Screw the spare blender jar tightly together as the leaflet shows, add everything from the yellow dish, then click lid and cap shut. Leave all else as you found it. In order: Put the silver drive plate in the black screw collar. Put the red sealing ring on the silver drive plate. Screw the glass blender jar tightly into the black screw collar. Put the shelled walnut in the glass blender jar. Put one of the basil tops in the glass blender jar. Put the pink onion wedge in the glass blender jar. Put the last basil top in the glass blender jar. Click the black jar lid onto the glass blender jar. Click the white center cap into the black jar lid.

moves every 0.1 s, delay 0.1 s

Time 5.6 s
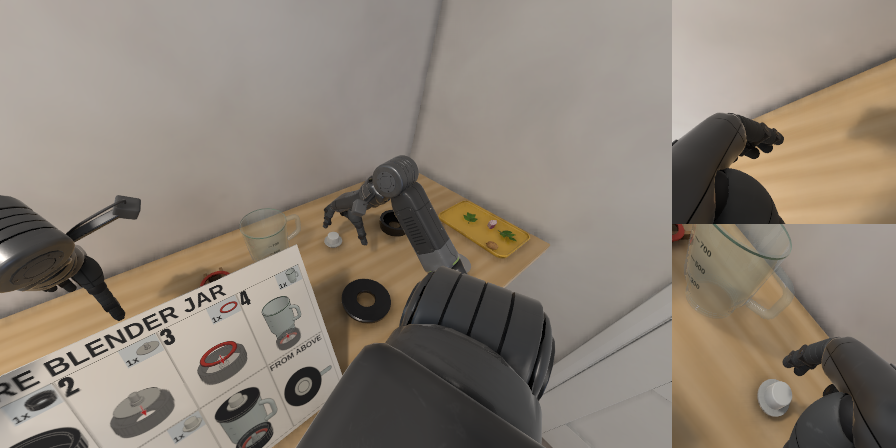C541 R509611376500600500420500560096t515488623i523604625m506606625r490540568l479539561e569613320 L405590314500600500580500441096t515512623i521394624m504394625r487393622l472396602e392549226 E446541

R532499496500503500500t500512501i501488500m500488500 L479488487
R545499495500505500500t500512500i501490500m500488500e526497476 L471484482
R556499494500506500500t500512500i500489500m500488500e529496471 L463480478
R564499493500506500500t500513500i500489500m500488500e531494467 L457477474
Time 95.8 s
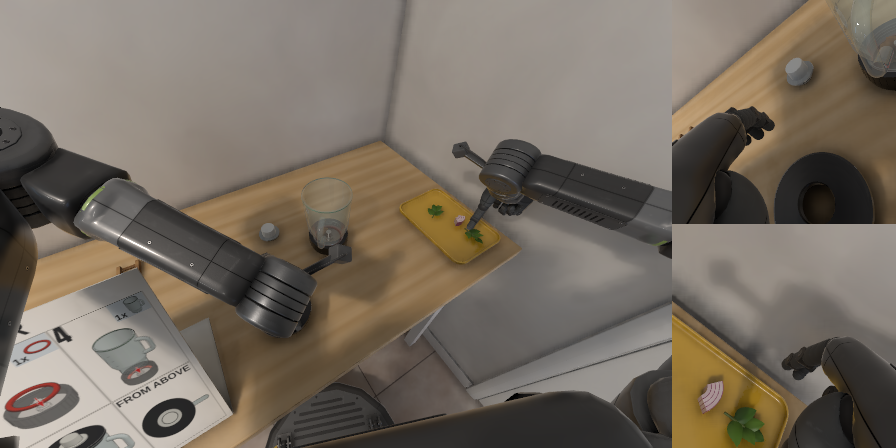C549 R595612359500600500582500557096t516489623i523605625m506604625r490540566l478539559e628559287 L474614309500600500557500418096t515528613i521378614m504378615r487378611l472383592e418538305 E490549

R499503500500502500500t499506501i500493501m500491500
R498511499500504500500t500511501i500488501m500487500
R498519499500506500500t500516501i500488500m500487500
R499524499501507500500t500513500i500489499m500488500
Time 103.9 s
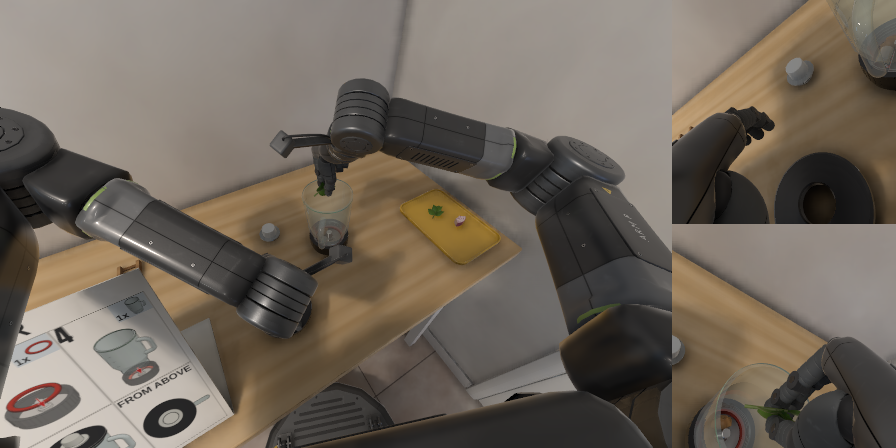C549 R498590355500600500466500594000t516537624i523549625m506549625r490543556l478542551e584559324 L475614308500600500557500418096t515528613i521378614m504378615r487378611l472383592e419538305 E490549

R499511499
hold
hold
hold
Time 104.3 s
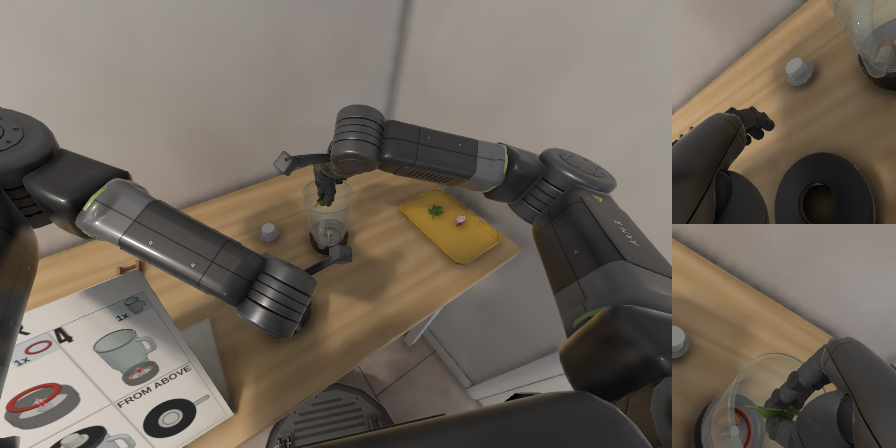C549 R498594355500600500466500594000t516537624i523549625m506549625r490543556l478542551e584561324 L475614308500600500557500418096t515528613i521378614m504378615r487378611l472383592e419538305 E490549

Rt501505499i500498499m500498499
Rt499500500i500501500m500499500
Rt500499500m500501500
Rt500499500i500503501m500502500
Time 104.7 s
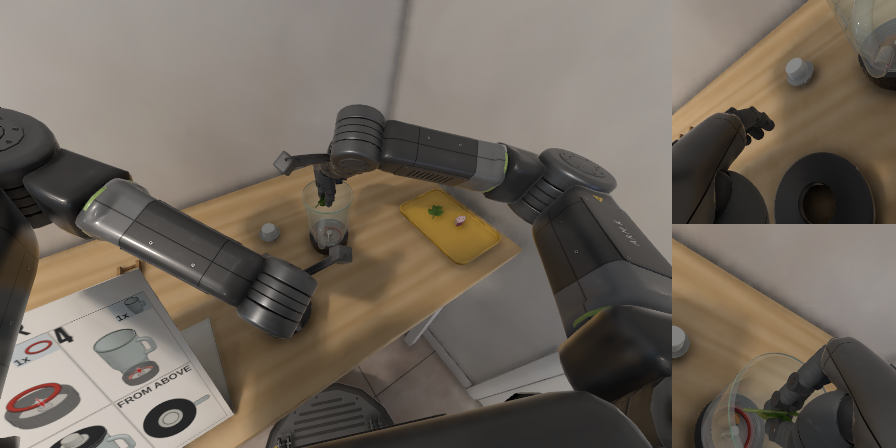C549 R498594355500600500466500594000t515534624i523548625m506549625r490543556l478542551e584561324 L475614308500600500557500418096t515528613i521378614m504378615r487378611l472383592e419538305 E490549

Rt501499500i501506502m500503500
Rt501498499i501506501m500503500
Rt500492500i500514500m500512500r500498504l500499503
Rt500487500i500517500m500517500r500499503
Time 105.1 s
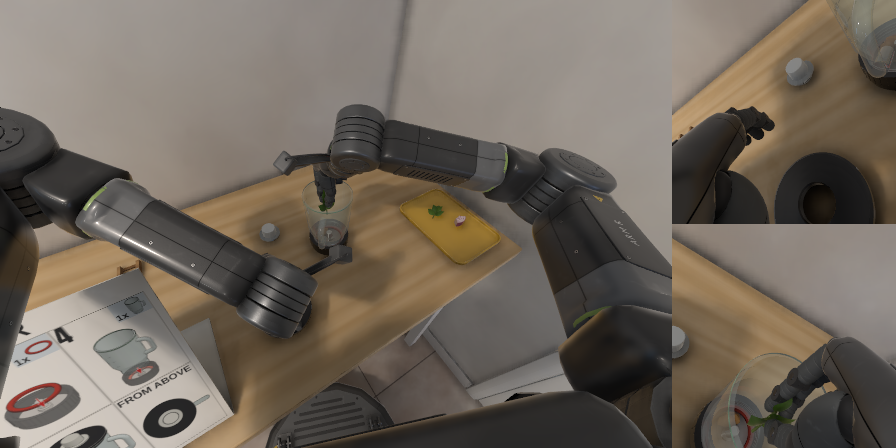C549 R498594355500600500466500594009t515531624i523555626m506555625r490543557l478541552e584561324 L475614308500600500557500418096t515528613i521378614m504378615r487378611l472383592e419538305 E490549

Rt500486501i500518500m500517501r500498507l501498506
Rt500492500r500499504
Rt500498500i500504499m500505500r500500504l500500503
Rt500502500r500500502l500500502
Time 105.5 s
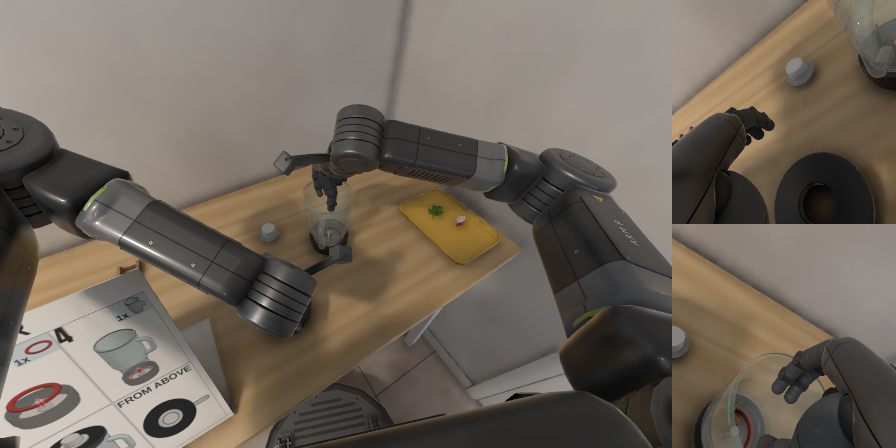C549 R498594355500600500466500594038t515519624i523572625m506572625r490541563l478540558e584561324 L475614308500600500557500418096t515528613i521378614m504378615r487378611l472383592e419538305 E490549

Rr500500502
hold
Rr500499501l500500501
Rr500499501
hold
Rr500500501
hold
R500494499
R500484499
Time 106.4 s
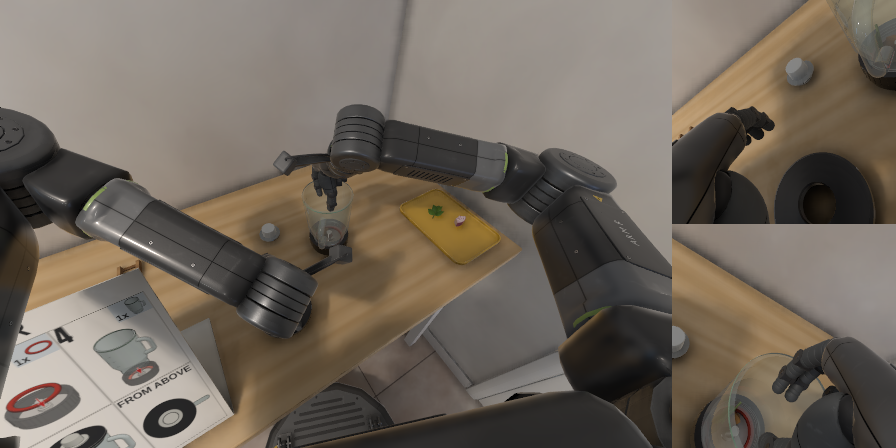C549 R498594355500600500466500594036t515521624i523572625m506572625r490540566l478539560e584561324 L475614308500600500557500418096t515528613i521378614m504378615r487378611l472383592e419538305 E490549

R505476500
R515472501
R530480504e525488491
R547496507e542497481
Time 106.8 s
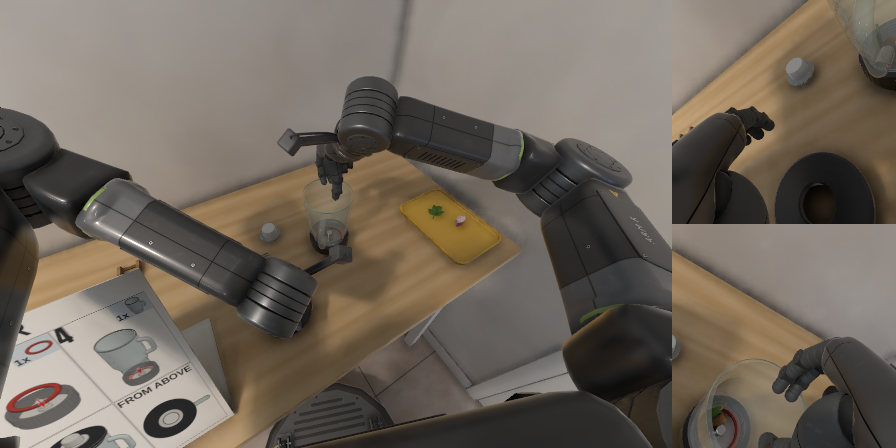C549 R504584356500600500466500594036t515521624i523572625m507572625r490540566l478539560e589556323 L475614308500600500557500418096t515528613i521378614m504378615r487378611l472383592e419538305 E490549

R557510510e550505473
R560517510
R559521509
R558521509
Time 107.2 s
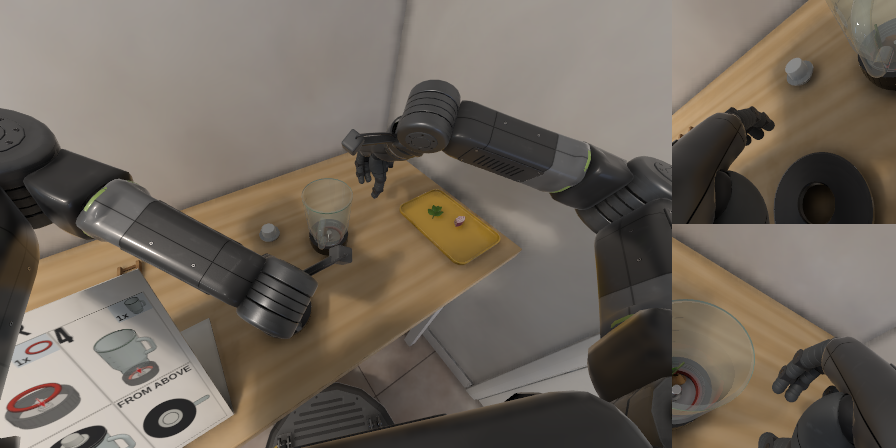C549 R527591360500600500466500594036t515521624i523572625m506572625r490540566l478539560e608559310 L475614309500600500557500418096t515528613i521378614m504378615r487378611l472383592e419538305 E490549

R557521510
R556520510
R557520510
R558520509
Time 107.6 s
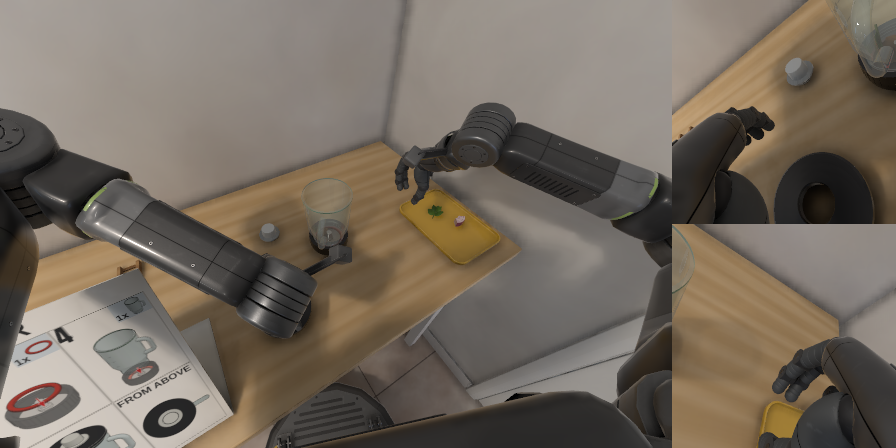C549 R551600365500600500466500594036t515521624i523572625m506572625r490540566l478539560e622560295 L475614309500600500557500418096t515528613i521378614m504378615r487378611l472383592e418538305 E490549

R558520510
R557519510
R554517509
R550515508
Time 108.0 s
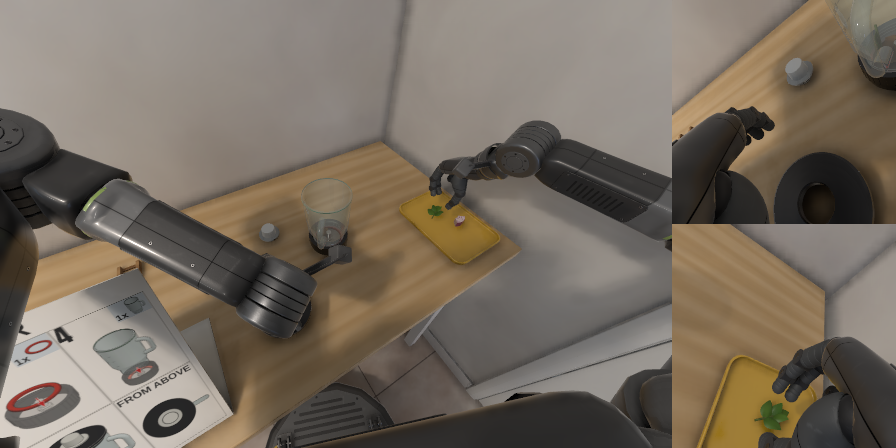C549 R575608369500600500466500594036t515521624i523572625m506572625r490540566l478539560e629559283 L474614309500600500557500418096t515528613i521378614m504378615r487378611l472383592e418538305 E490549

R540511506
R530508505
R519504503
R508501501
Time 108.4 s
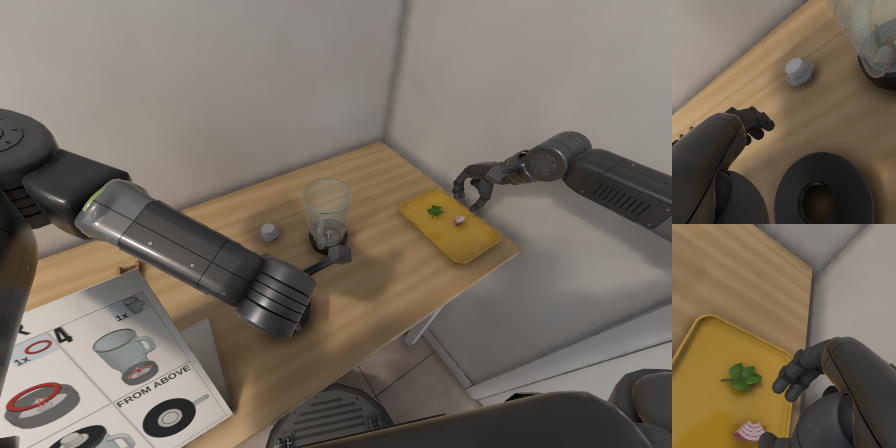C549 R588612372500600500466500594036t515521624i523572625m506572625r490540566l478539560e631558279 L474614309500600500557500418096t515528613i521378614m504378615r487378611l472383592e418538305 E490549

hold
R499499499500501500500
hold
hold
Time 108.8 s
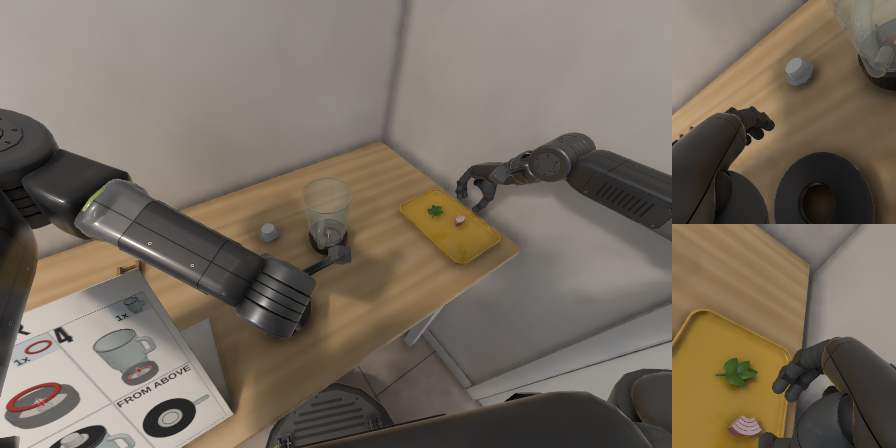C549 R589612372500600500467500594036t515521624i523572625m506572625r490540566l478539560e631558279 L474614309500600500557500418096t515528613i521378614m504378615r487378611l472383592e418538305 E490549

R498508498t500499500i500502500m500501500
R497517497500500499500
R497525497
R498527498e499502502
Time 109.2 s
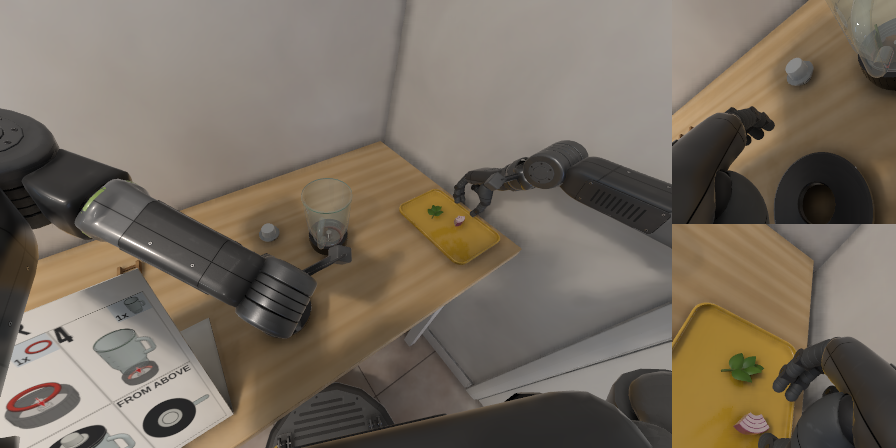C549 R589619371500600500467500594038t515520624i523574625m507573625r490540566l478539560e631559279 L474614309500600500557500418096t515528613i521378614m504378615r487378611l472383592e418538305 E490549

R499525498
R500520499
R500515499
R499510499
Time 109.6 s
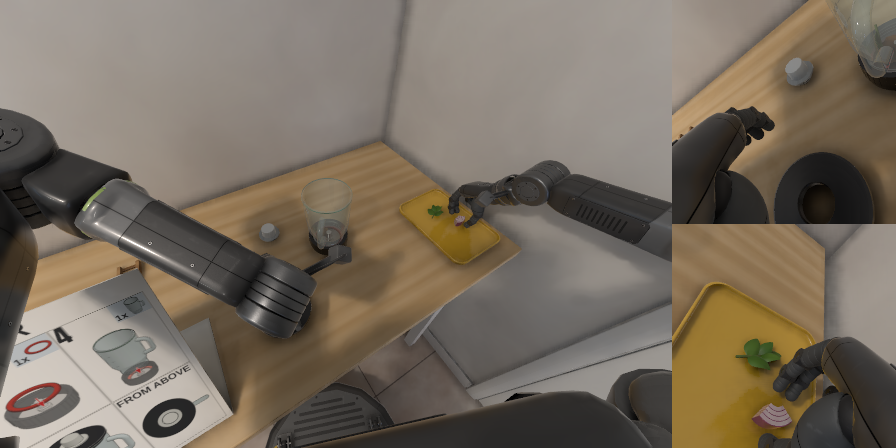C549 R589628371500600500467500594038t515520624i523574625m507573625r490540566l478539560e630560280 L474614309500600500557500418096t515528613i521378614m504378615r487378611l472383592e418538305 E490549

hold
R499501499
R499499499
hold
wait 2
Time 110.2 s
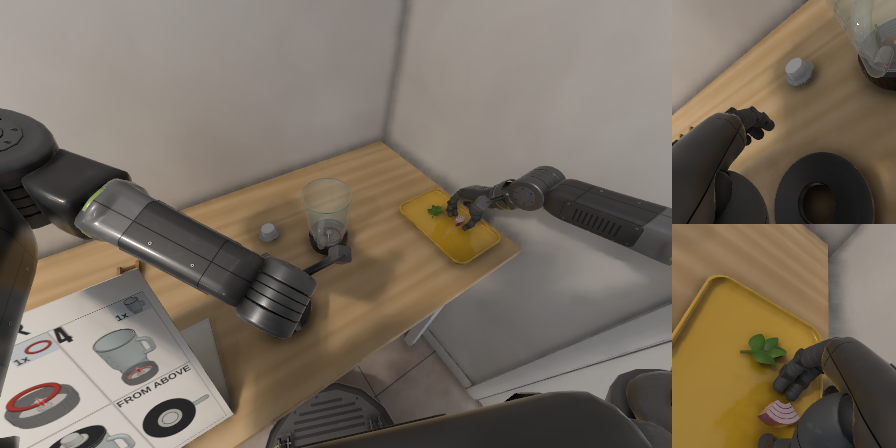C549 R589630371500600500467500594038t515520624i523574625m507573625r490540566l478539560e630561281 L474614309500600500557500418096t515528613i521378614m504378615r487378611l472383592e418538305 E490549

Rt500506500i500495500m500495500
Rt500511500i500490500m500489500
Rt500512500i500489500m500488500
Rt500501500i500499500m500499500
Rt500508498i500498499m500497498r500500498l501500499
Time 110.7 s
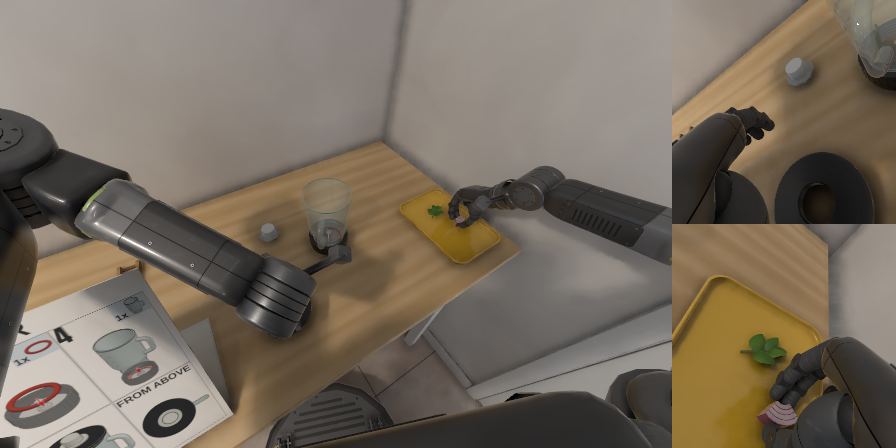C549 R589630371500600500467500594020t515529625i524564625m507564626r490540566l478539560e630561281 L474614309500600500557500418096t515528613i521378614m504378615r487378611l472383592e418538305 E490549

Rt501515495i499495498m499493497r500500497l501500497
Rt502521493i499490497m499489496r500500497
Rt501517494m499489496r500500497l501500497
R499494499r500500497
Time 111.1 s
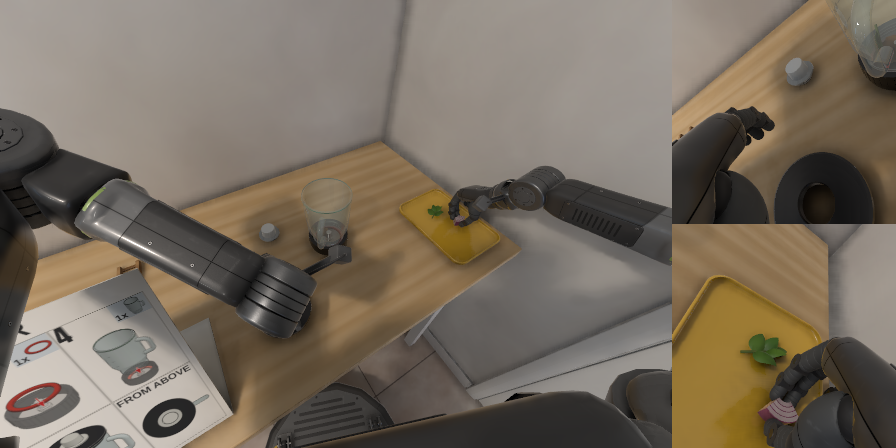C549 R589630371500600500467500594014t516534623i523562624m506564625r490540563l479539556e630561281 L474614309500600500557500418096t515528613i521378614m504378615r487378611l472383592e418538305 E490549

R499487499m500489496r500500497l500500498
R499476499r500500497l500500498
R499465499500499500500l500500498
R499454500r500501497l500501498
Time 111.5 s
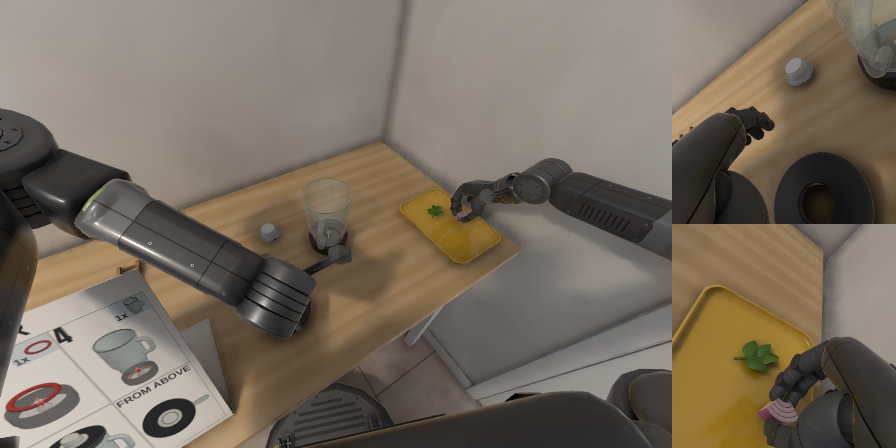C549 R588621371500600500467500594014t516533623i524562624m506563625r490540559l479540554e631559279 L474614309500600500557500418096t515528613i521378614m504378615r487378611l472383592e418538305 E490549

R499443500500498500500
R497438499500497500500
R493436498500496500500t500517494r499501499l500501499
R483438496500496500500
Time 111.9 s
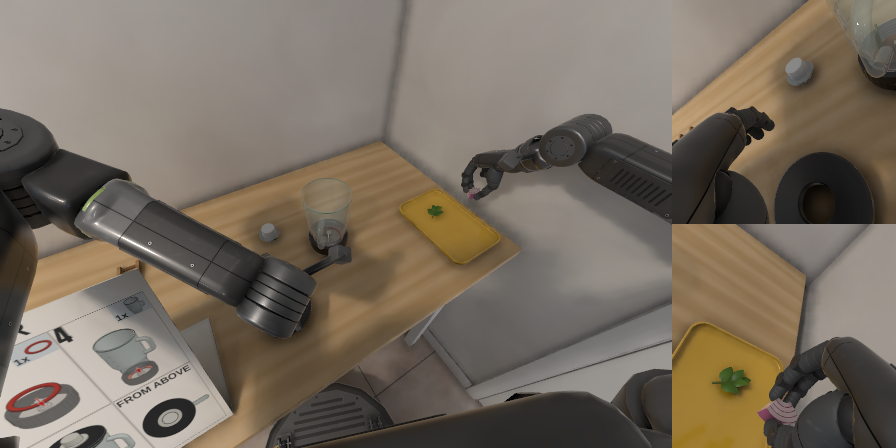C549 R588598371500600500463500593014t516533623i524562624m506563625r490541557l479541552e632555279 L474614309500600500557500418096t515528613i521378614m504378615r487378611l472383592e418538305 E490549

R471443494500496500500
R457455492500496500500r500501499l500501499
R446468491499496500500e487495526
R439481490499496500500
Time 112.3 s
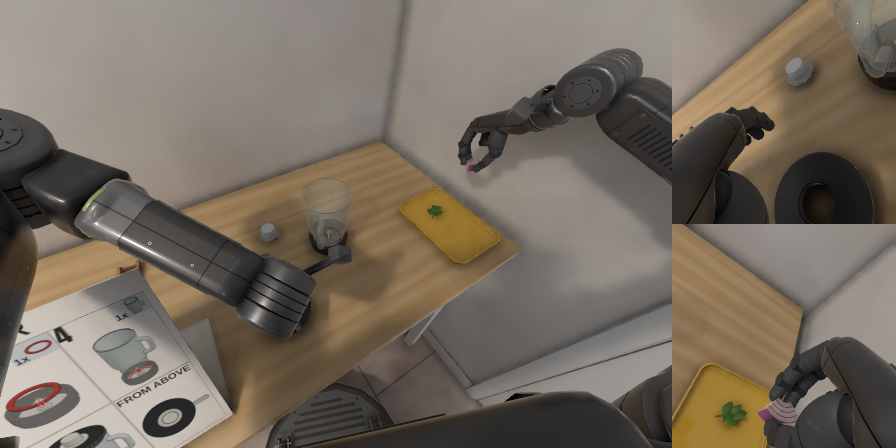C549 R572579368500600500458500591014t516534623i524562624m506563625r490542556l478542551e628553287 L474614309500600500557500418096t515528613i521378614m504378615r487378611l472383592e418538305 E490549

R436490489500496500500
R435497488500496500500
R435499488500496500500
R435500489500496500500e469499535
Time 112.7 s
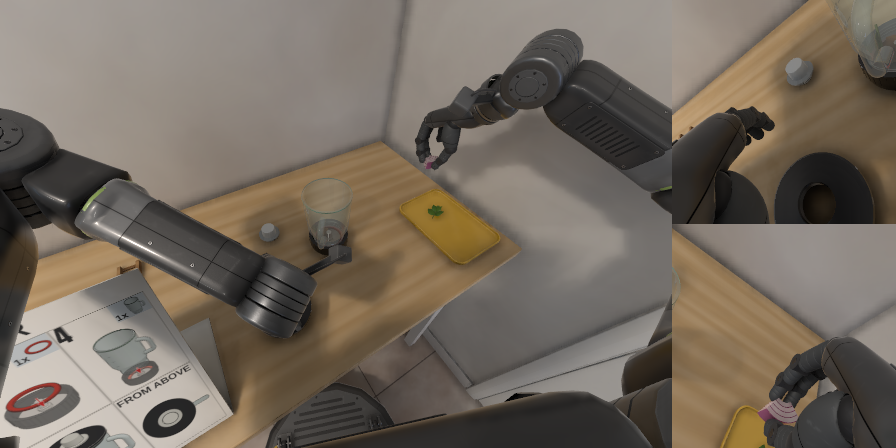C549 R546576364500600500453500588014t516534623i524562624m506563625r490542556l478542551e619553300 L474614309500600500557500418096t515528613i521378614m504378615r487378611l472383592e418538305 E490549

R436500489500496500500e468498533
R435501488500496500500
R435502487500496500500
R438504488500496501500
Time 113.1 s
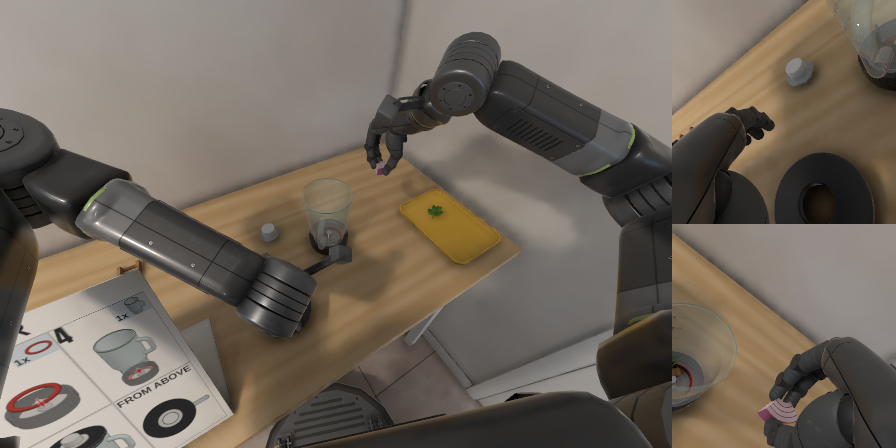C549 R520578359500600500448501585014t516534623i524562624m506563625r490542556l478542551e603553314 L475614309500600500557500418096t515528613i521378614m504378615r487378611l472383592e419538305 E490549

R445504490501496501500
R455505491501496500500
R466504493e473498513
R479503495500499500500t499516494m500489495r500501500
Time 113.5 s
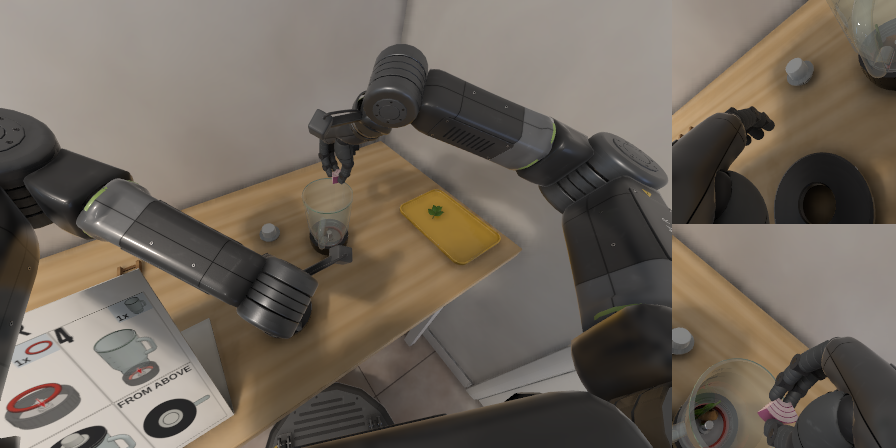C549 R501580356501600500444500583014t516534623i524562624m506563625r490542556l478542551e589553322 L475614308500600500557500418096t515528613i521378614m504378615r487378611l472383592e419538305 E490549

hold
R498499498
hold
R500499499
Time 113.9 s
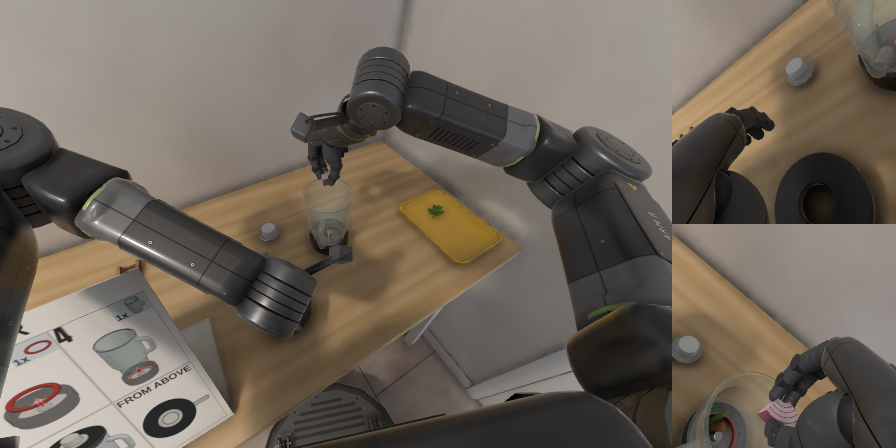C549 R498580356500600500444500583014t515533623i524562624m507563625r490543556l478542551e587553323 L475614308500600500557500418096t515528613i521378614m504378615r487378611l472383592e419538305 E490549

R500503498
R500511497
R500520496
R499526497500499501500
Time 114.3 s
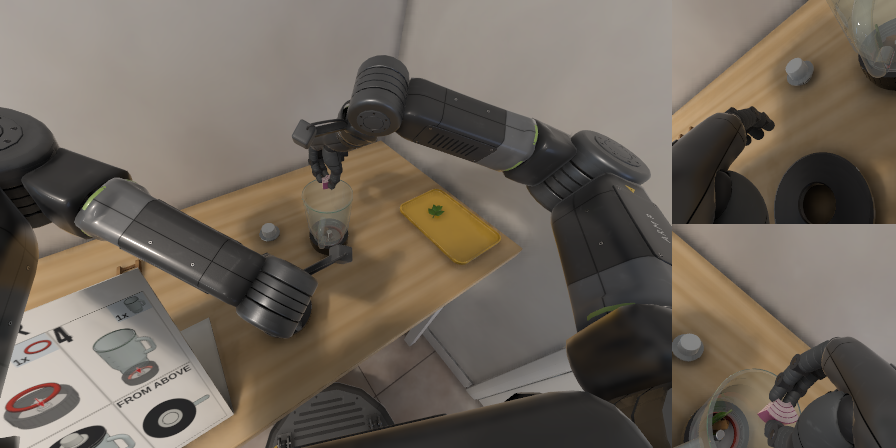C549 R499584355500600500444500583014t515533623i524562624m507563625r490543556l478542551e588555323 L475614308500600500557500418096t515528613i521378614m504378615r487378611l472383592e419538305 E490549

R499526498
R499522499500500500500
R499513499
R499506499
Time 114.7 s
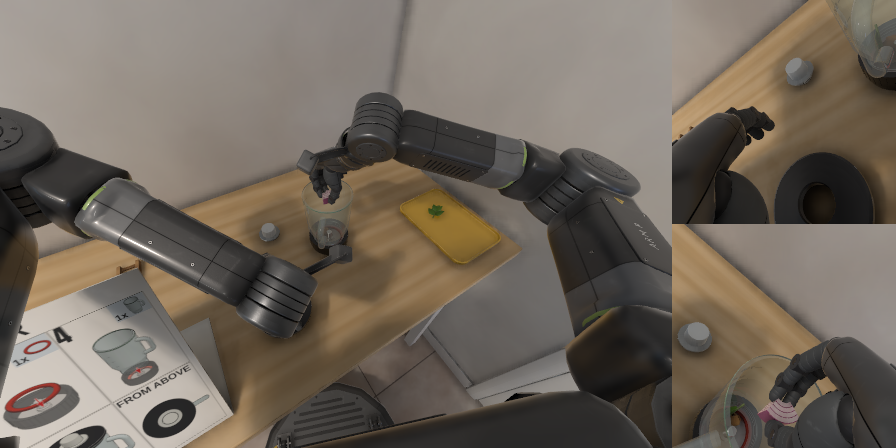C549 R498594355500600500443500582014t515533623i524562624m507563625r490543556l478542551e589560322 L475614308500600500557500418096t515528613i521378614m504378615r487378611l472383592e419538305 E490549

R499501499
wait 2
Rt500508498i499497499m499494498
Rt499500500i500499500m500499500
Rt500499500i500501500m500501500
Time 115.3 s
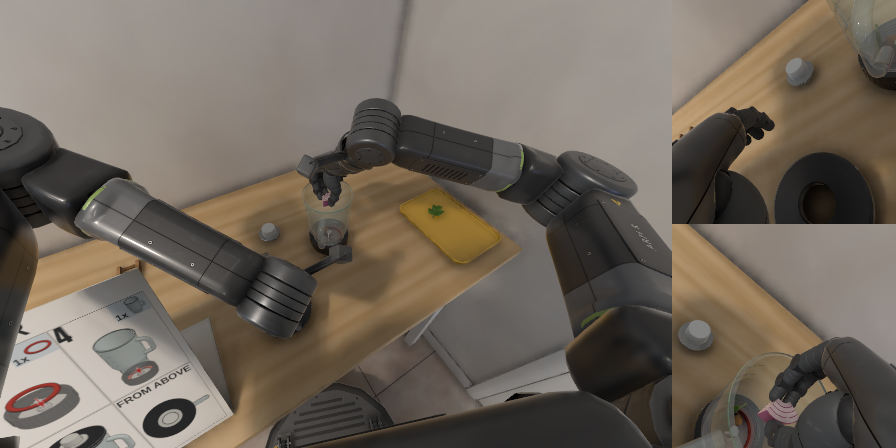C549 R498594355500600500443500582015t515532624i523562624m506563625r490543556l478542551e589561322 L475614308500600500557500418096t515528613i521378614m504378615r487378611l472383592e419538305 E490549

Rt500499500i500502500m501502500
Rt500499500i500503500m500502500
Rt500498500i500503500m500503500
Rt500492500i500507501m500507500r500498503l501498502
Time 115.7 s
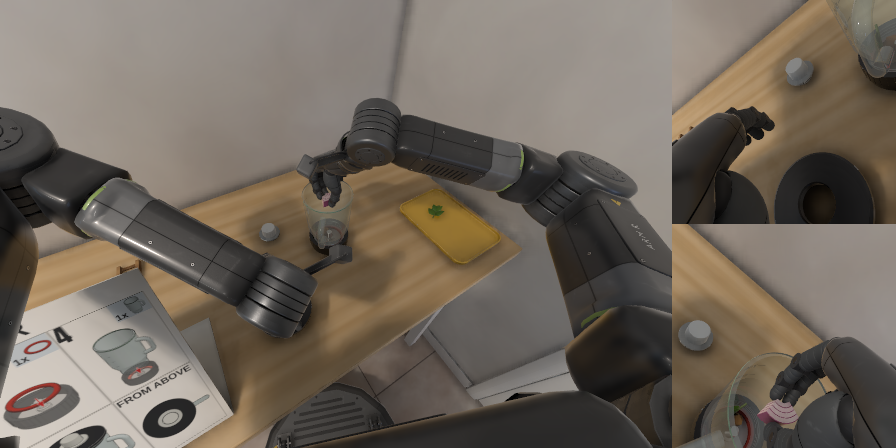C549 R498594355500600500443500582020t515530624i524564624m507566625r490543556l478542551e589561322 L475614308500600500557500418096t515528613i521378614m504378615r487378611l472383592e419538305 E490549

Rm500506500r500497504l500499502
Rt500494500i500505501r500500505l500499504
Rr500499504l500499503
Ri500502500r500500502l501497504
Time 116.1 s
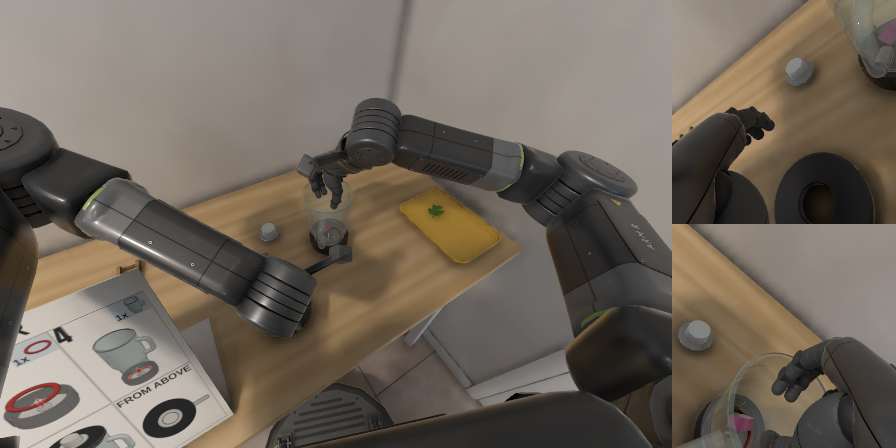C549 R498594355500600500443500582034t514523624i524571625m507572625r490541561l478541554e589561322 L475614308500600500557500418096t515528613i521378614m504378615r487378611l472383592e419538305 E490549

Rr500500502l501498503
R500493499r500500502l501500504
R500484499r500500502
R505475501t501499500r500500502
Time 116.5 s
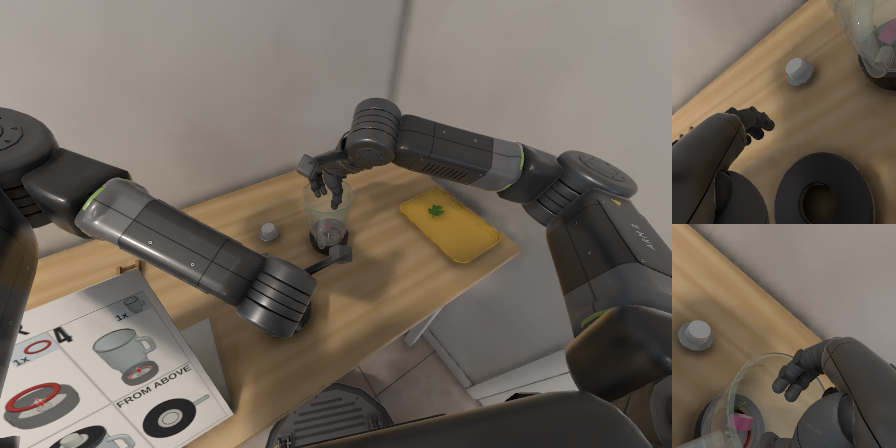C549 R498592355500600500443500582036t514522624i524572625m507573625r490541564l479539559e589560322 L475614308500600500557500418096t515528613i521378614m504378615r487378611l472383592e419538305 E490549

R515473504500499500500r500500502
R531481510501498500500e524489489
R547497515501497499500e538497480
R557511518501496499500e544504473
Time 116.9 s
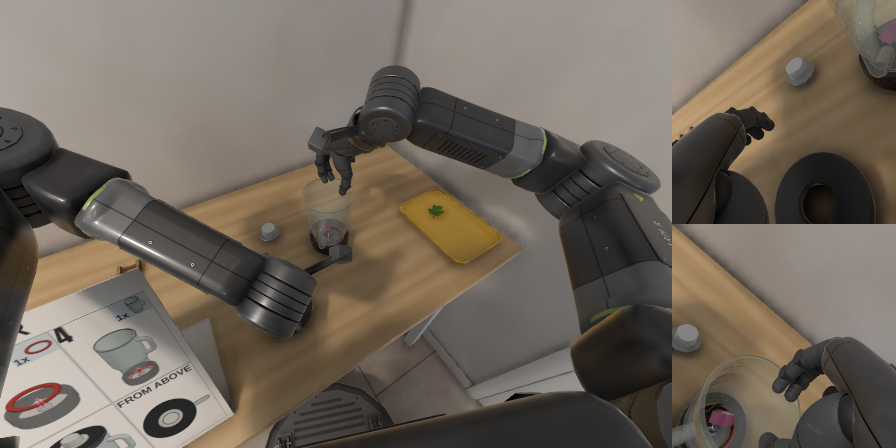C549 R507584358500600501442499581037t515521624i524573625m507573625r490541566l479539560e598556318 L475614308500600500557500418096t515528613i521378614m504378615r487378611l472383592e419538305 E490549

R560518518501495499500
R557520518501494499500
R555521518501494499500
R556522519501494499500
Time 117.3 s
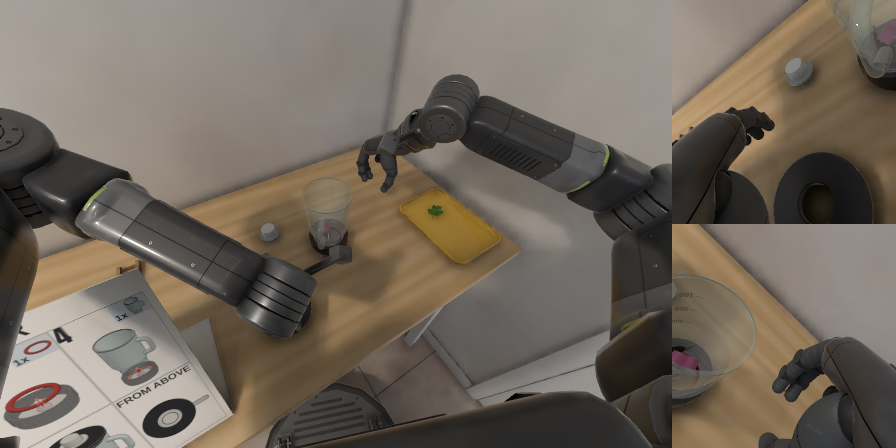C549 R531592366501600502436499577037t515521624i524573625m507573625r490541566l479539560e613559306 L475614309500600500557500418096t515528613i521378614m504378615r487378611l472383592e418538305 E490549

R556522518501495498500
R556523518501495498500
R555524518501494498500
R552523517502494499500
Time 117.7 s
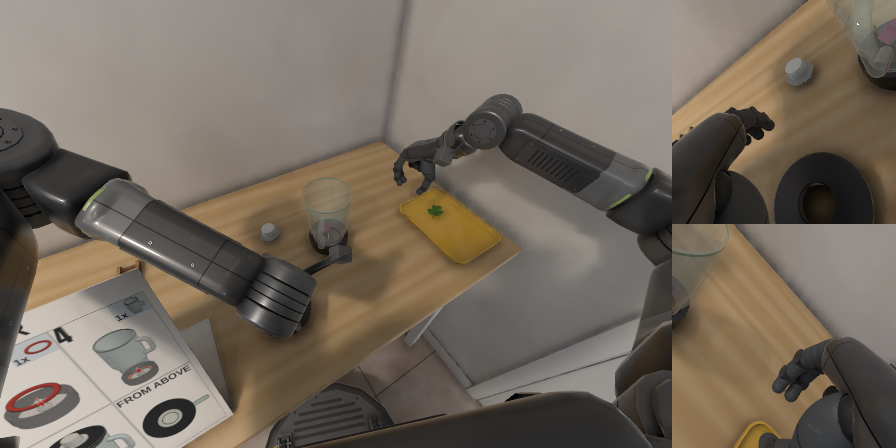C549 R554602374503600503430500571037t515521624i524573625m507573625r490541566l479539560e621562297 L475614309500600500557500418096t515528613i521378614m504378615r487378611l472383592e418538305 E490549

R546520515502495499500e507500491
R538517512501495498500
R529513509
R517509504501498499500
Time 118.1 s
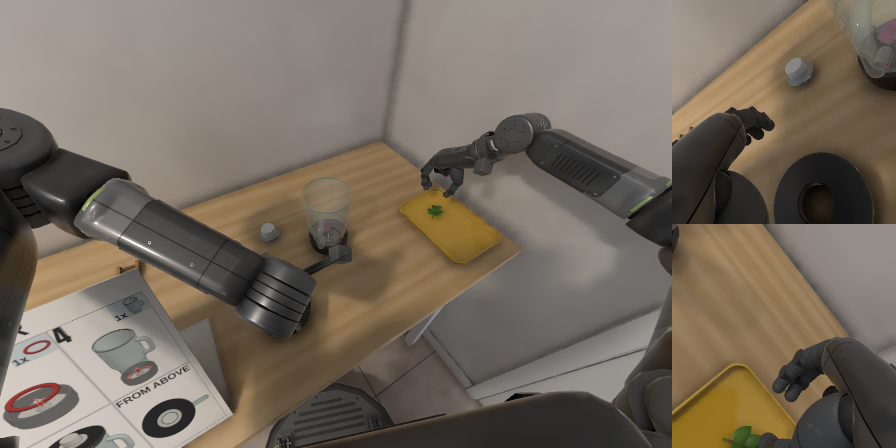C549 R572610380504600505425500566037t515521624i524573625m507573625r490541566l479539560e622562294 L474614309500600500557500418096t515528613i521378614m504378615r487378611l472383592e418538305 E490549

hold
R501500499
R499498499
hold
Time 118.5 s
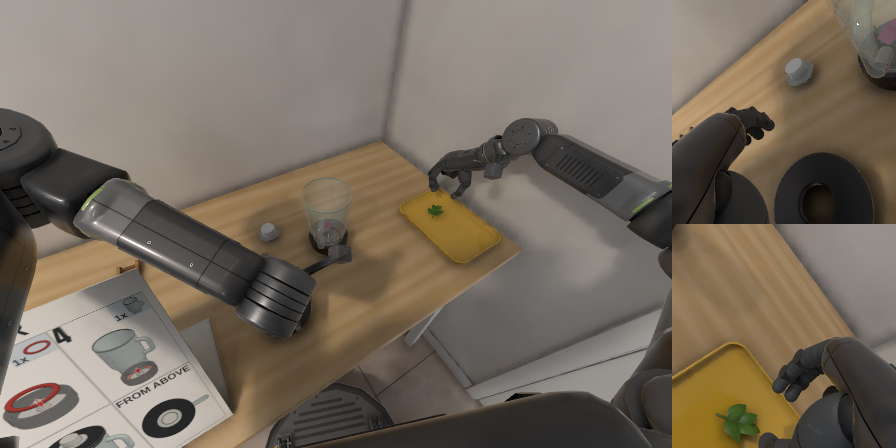C549 R576612382505600506424500565037t515521624i524573625m507573625r490541566l479539560e623562294 L474614309500600500557500418096t515528613i521378614m504378615r487378611l472383592e418538305 E490549

R499503499500499500500t500494500i500506500m500506500
R498512498500497500500t500489500i500511500m500512500
R498521497500496500500i500510500
R498526497500496500500
R499526497
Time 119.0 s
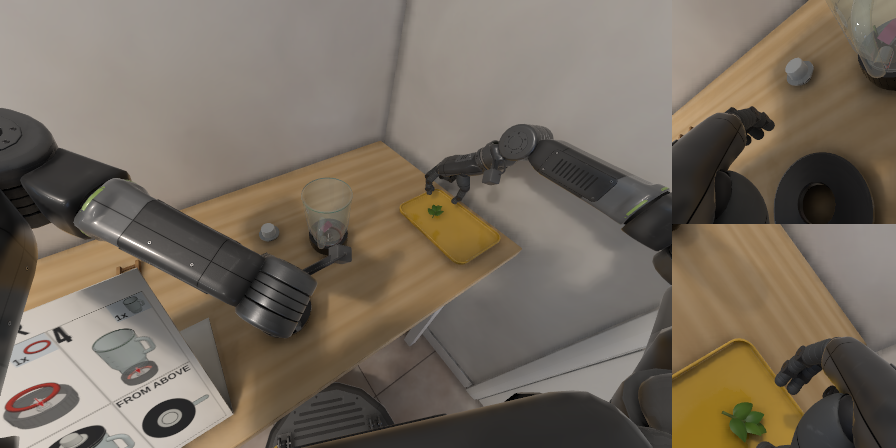C549 R575619381504600506422500562057t515511624i524583625m507584625r490541566l479539560e622565294 L474614309500600500557500418096t515528613i521378614m504378615r487378611l472383592e418538305 E490549

R499523498500499500500
R499518499
R499513499
R499507499
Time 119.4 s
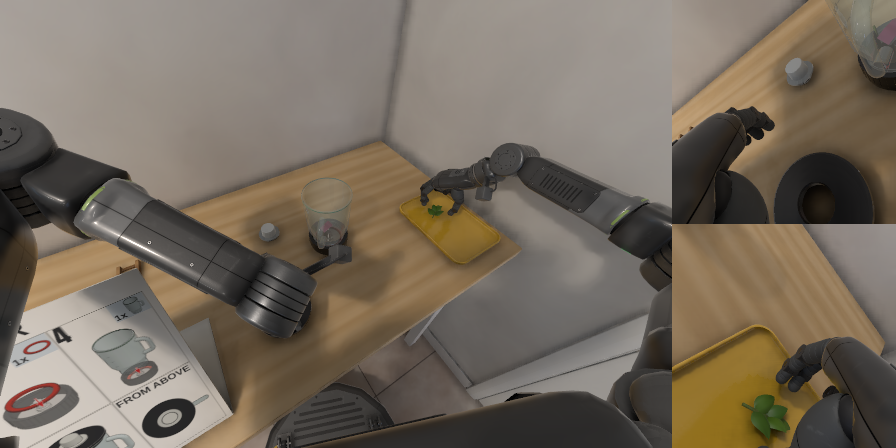C549 R575628381504600505421500561059t515510624i524584625m507584625r490541566l479539560e621568294 L474614309500600500557500418096t515528613i521378614m504378615r487378611l472383592e418538305 E490549

R499502499
R499499499
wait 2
Rt500506500i500495500m500495500
hold
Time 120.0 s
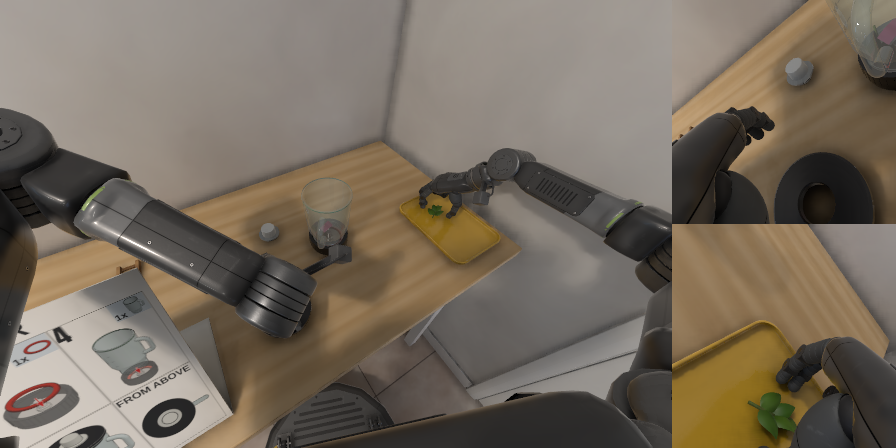C549 R575629381504600505421500561059t515510624i523584625m507584625r490541566l479539560e621569294 L474614309500600500557500418096t515528613i521378614m504378615r487378611l472383592e418538305 E490549

Rt500505500i500495500m500495500
Rt500504500i500495500m500495500
Rt500503500i500495500m500495500
Rt500503500i500495500m500495500
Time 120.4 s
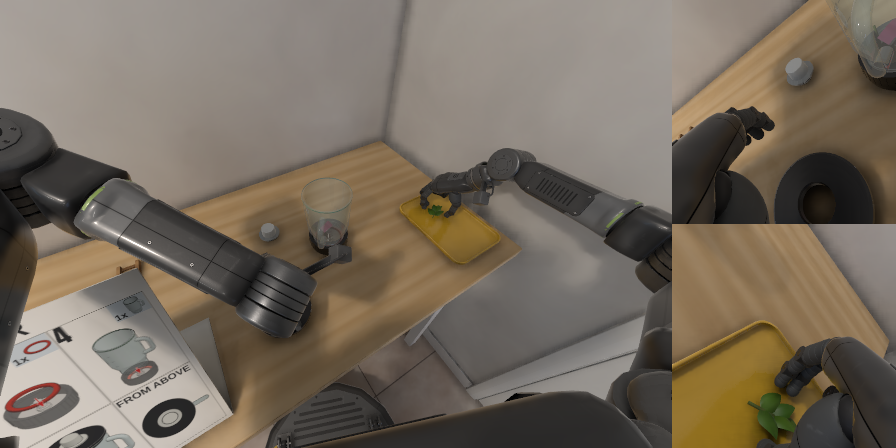C549 R575629381504600506421500561046t515517624i524578625m507577625r490541566l479539560e621569294 L474614309500600500557500418096t515528613i521378614m504378615r487378611l472383592e418538305 E490549

Rt500503500i500495500m500495500
Rt500503500i500495500m500495500
Rt500503500i500495500m500495500
Rt500503500i500495500m500494500
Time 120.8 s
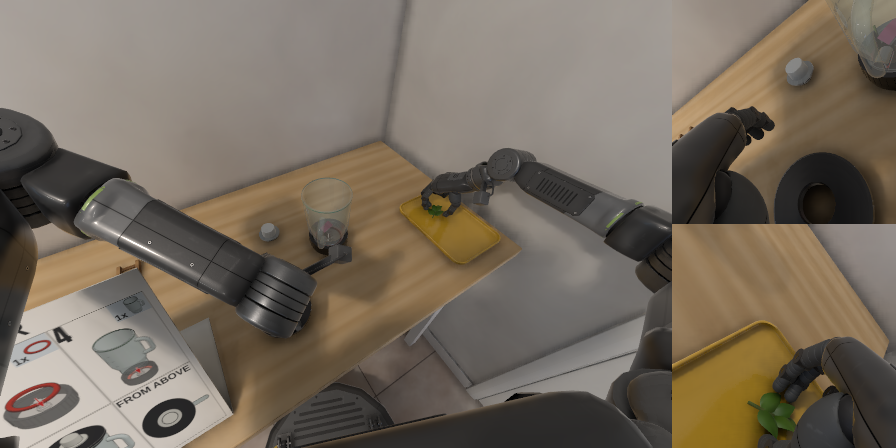C549 R575629381504600506421500561036t516520624i524572625m507571626r490541566l479539560e621569294 L474614309500600500557500418096t515528613i521378614m504378615r487378611l472383592e418538305 E490549

Rt499504500i500495500m500494500
Rt499499500i500495500m500500499
Ri500495500
Ri500495500
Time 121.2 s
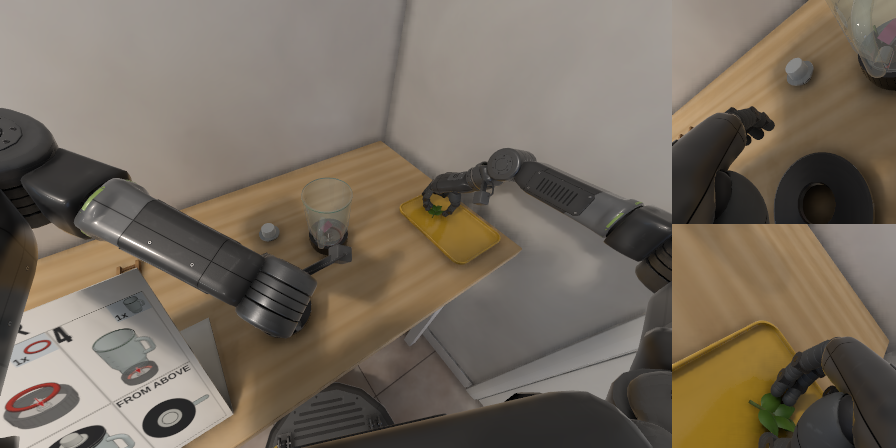C549 R575629381504600506421500561033t515520624i524567626m507568625r490541566l479539560e621569294 L475614309500600500557500418096t515528613i521378614m504378615r487378611l472383592e418538305 E490549

Ri500494500
Ri500494499
Ri500494499
Ri500495500
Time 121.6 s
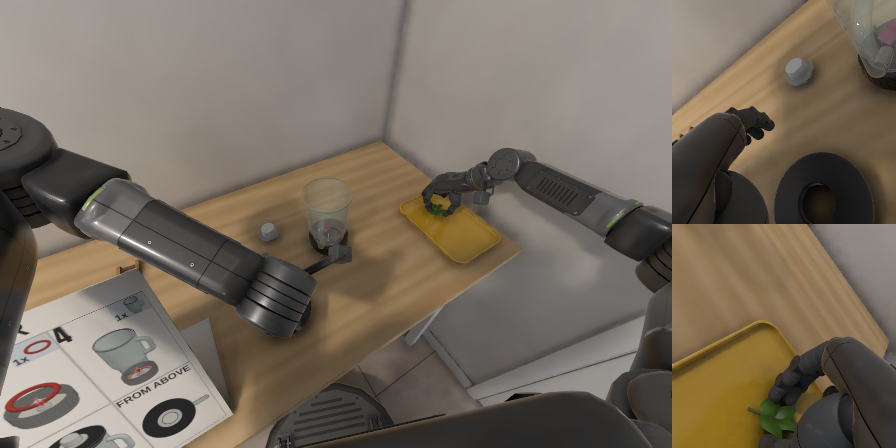C549 R575629381504600505421500561030t515520624i524561625m507569625r490541566l479539560e621569294 L475614309500600500557500418096t515528613i521378614m504378615r487378611l472383592e418538305 E490549

Ri500496500
Ri500496500
Ri500495500
Ri500495500
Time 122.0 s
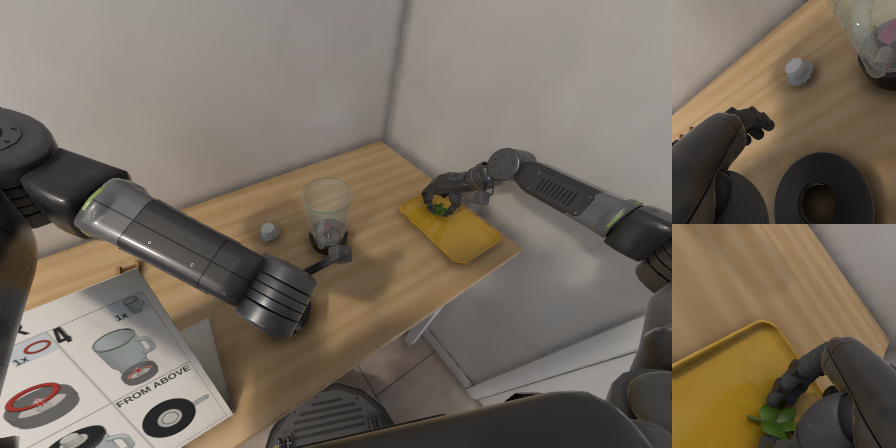C549 R575629381504600505421500561028t515520624i524556625m507569625r490541566l479539560e621569294 L475614309500600500557500418096t515528613i521378614m504378615r487378611l472383592e418538305 E490549

Rt500502500i500497500
Rt501508499i499498498m499497499r500500499l500500499
Rt501514498i498496498m499494499r500500497l500500497
Rt501513498i499496498
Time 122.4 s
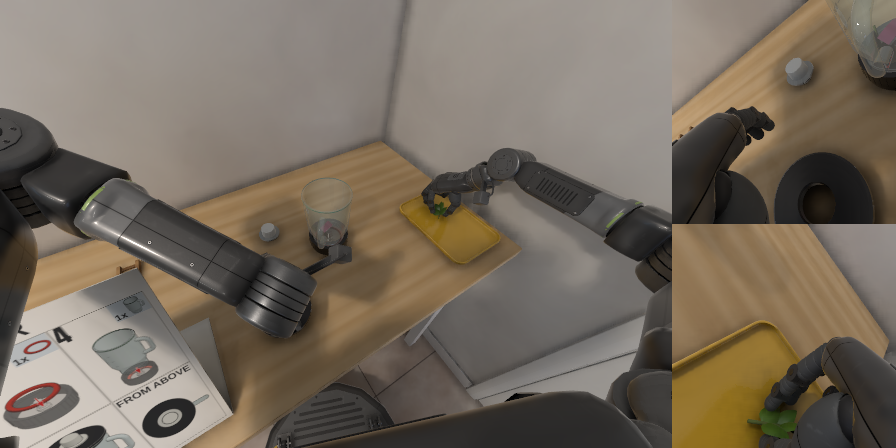C549 R575629381504600505421500561020t515524624i523552624m506567624r490541565l479539559e621569294 L474614309500600500557500418096t515528613i521378614m504378615r487378611l472383592e418538305 E490549

Rt500507499r500500497l501500497
Rt500501500i500498500r500500497
Rt500501500m500498500l501500498
Ri500498500r500500497l500500498
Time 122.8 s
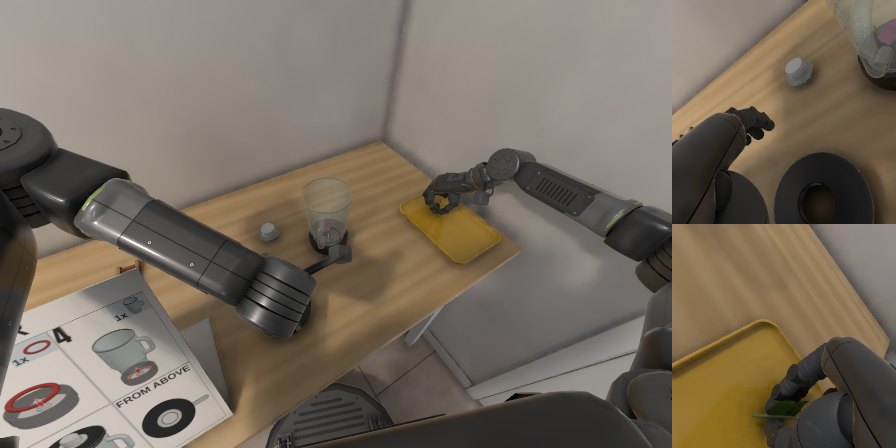C549 R575630381504600505421500561008t516533623i523549624m506563624r490540561l479539556e621569294 L474614309500600500557500418096t515528613i521378614m504378615r487378611l472383592e418538305 E490549

Rt500503500i500498500m500497500l500500498
Rt500503500i499497500r500501497l500500498
R499497499t500503500i499496500m500498500l500501498
R499491499t500504499i499495498m500497499r499501498
